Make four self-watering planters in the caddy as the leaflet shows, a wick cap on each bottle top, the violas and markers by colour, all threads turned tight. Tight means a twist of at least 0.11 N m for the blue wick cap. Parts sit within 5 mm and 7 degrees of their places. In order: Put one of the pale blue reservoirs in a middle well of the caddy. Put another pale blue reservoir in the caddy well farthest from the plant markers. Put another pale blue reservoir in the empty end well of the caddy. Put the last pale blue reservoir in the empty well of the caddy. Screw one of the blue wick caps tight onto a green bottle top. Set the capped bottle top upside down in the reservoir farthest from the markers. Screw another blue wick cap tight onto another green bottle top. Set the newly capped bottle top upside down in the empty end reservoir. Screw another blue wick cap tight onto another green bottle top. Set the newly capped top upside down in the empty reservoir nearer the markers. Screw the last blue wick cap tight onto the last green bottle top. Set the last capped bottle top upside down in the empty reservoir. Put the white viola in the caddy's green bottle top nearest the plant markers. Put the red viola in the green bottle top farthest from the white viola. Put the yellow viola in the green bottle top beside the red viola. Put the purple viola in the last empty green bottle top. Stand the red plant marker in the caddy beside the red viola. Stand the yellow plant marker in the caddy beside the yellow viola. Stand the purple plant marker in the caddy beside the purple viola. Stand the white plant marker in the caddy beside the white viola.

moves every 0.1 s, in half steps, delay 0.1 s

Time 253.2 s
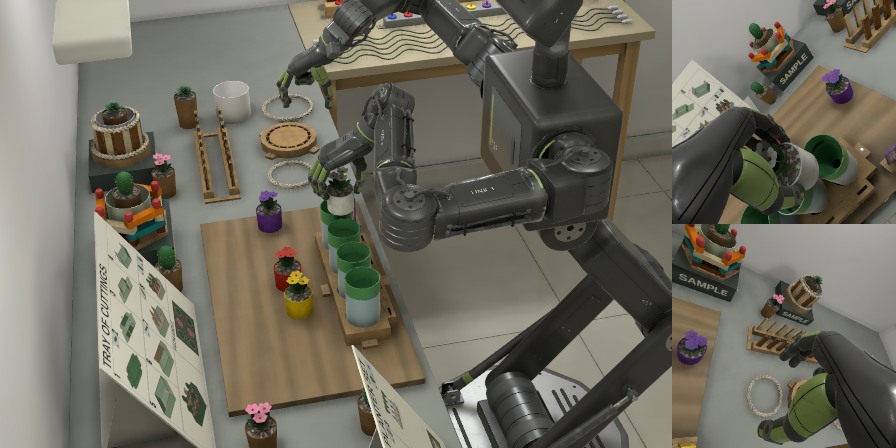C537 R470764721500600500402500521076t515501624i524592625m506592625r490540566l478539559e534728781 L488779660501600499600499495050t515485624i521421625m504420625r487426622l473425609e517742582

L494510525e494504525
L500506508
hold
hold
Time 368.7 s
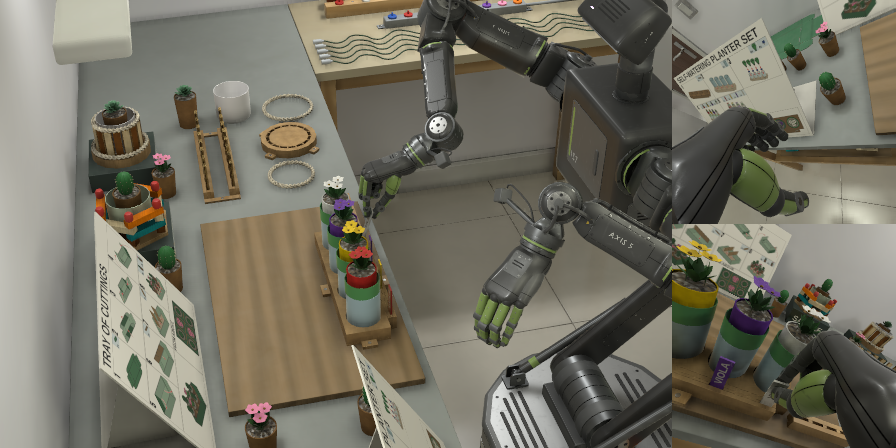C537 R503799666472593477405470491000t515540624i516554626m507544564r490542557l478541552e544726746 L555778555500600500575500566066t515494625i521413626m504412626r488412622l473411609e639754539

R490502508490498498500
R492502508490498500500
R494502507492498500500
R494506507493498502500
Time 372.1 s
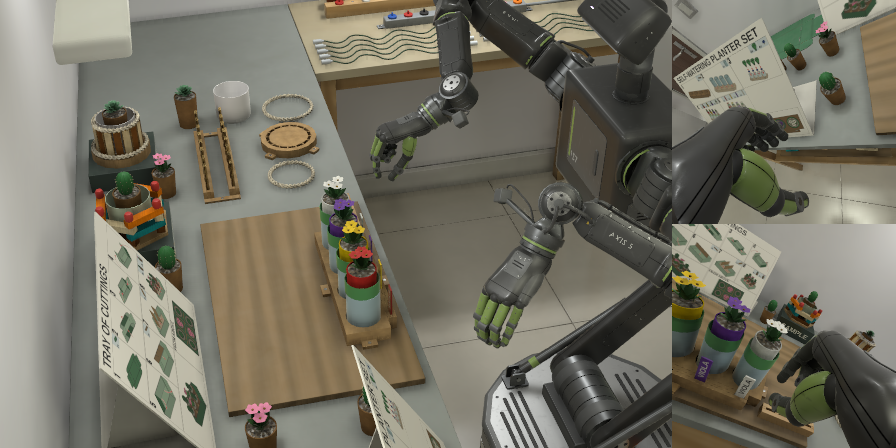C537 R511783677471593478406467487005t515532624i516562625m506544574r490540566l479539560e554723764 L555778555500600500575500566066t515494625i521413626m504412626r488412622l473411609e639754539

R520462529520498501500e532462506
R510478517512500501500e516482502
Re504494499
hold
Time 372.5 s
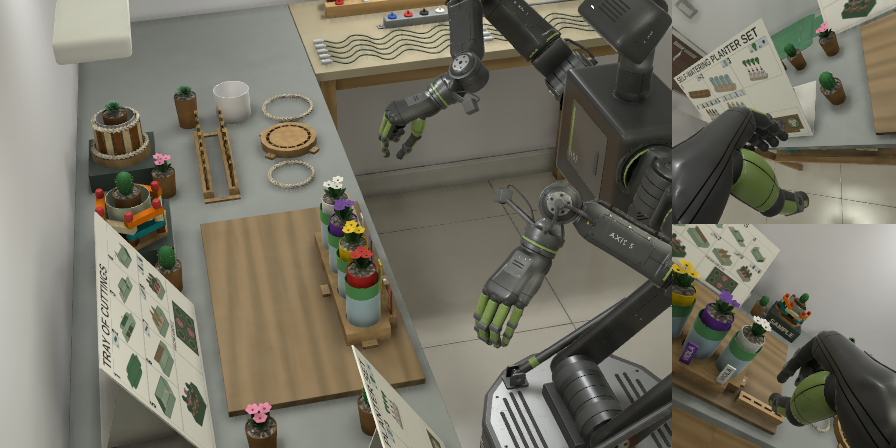C537 R516774683470595494407469481005t515532624i516562625m506544574r490540566l479539560e561714765 L555778555500600500575500566066t515494625i521413626m504412626r488412622l473411609e639753539

R500498502
hold
hold
hold
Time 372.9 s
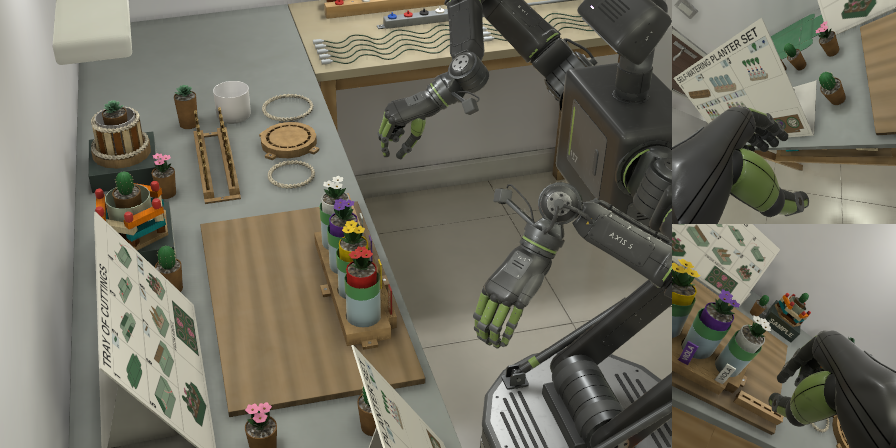C537 R516774683470595494407469481005t515532624i516562625m506544574r490540566l479539560e561714765 L555778555500600500575500566066t515494625i521413626m504412626r488412622l473411609e639754539

hold
hold
hold
hold
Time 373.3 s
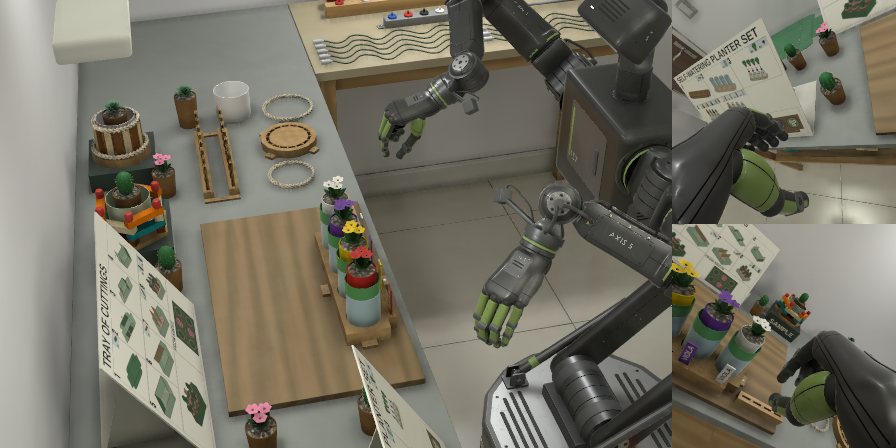C537 R516774683470595494407469481005t515532624i516562625m506544574r490540566l479539560e561714765 L555778555500600500575500566066t515494625i521413626m504412626r488412622l473411609e639754539

hold
hold
hold
hold
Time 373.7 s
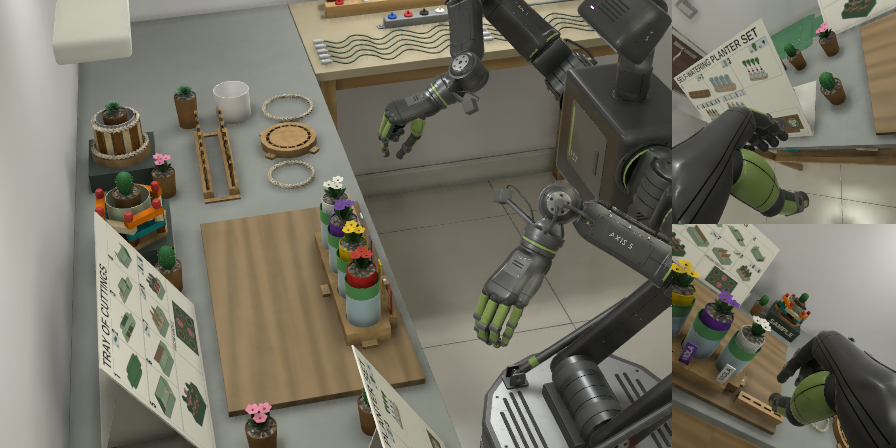C537 R516774683470595494407469481005t515532624i516562625m506544574r490540566l479539560e561714765 L555778555500600500575500566066t515494625i521413626m504412626r488412622l473411609e639754539

done
